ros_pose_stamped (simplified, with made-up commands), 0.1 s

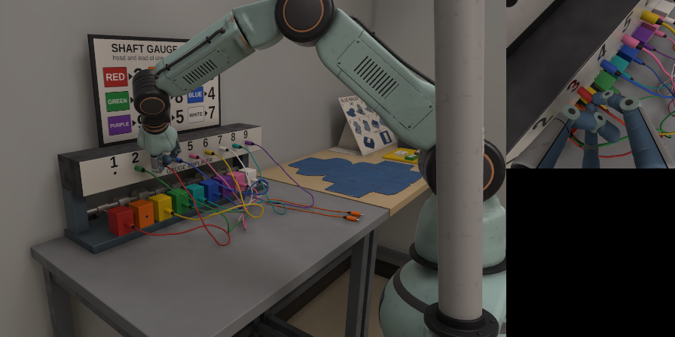R 636 137 1033, 49 -42 -77, -87 -21 -44, 17, tips 0 28 101, 8 6 143, -9 7 144. Base. Camera -174 737 1295, 62 -74 -27, -77 -64 1
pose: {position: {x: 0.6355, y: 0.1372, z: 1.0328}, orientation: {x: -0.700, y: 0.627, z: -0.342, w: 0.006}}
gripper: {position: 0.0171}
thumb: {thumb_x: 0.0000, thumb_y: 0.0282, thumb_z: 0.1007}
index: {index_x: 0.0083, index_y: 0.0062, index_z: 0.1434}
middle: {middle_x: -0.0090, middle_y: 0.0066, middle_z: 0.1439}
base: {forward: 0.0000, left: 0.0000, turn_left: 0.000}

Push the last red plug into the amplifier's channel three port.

pose: {position: {x: 0.6398, y: 0.1368, z: 1.0318}, orientation: {x: -0.700, y: 0.626, z: -0.343, w: 0.008}}
gripper: {position: 0.0021}
thumb: {thumb_x: 0.0000, thumb_y: 0.0282, thumb_z: 0.1017}
index: {index_x: -0.0043, index_y: -0.0002, index_z: 0.1360}
middle: {middle_x: 0.0042, middle_y: -0.0004, middle_z: 0.1362}
base: {forward: 0.0001, left: 0.0000, turn_left: 0.000}
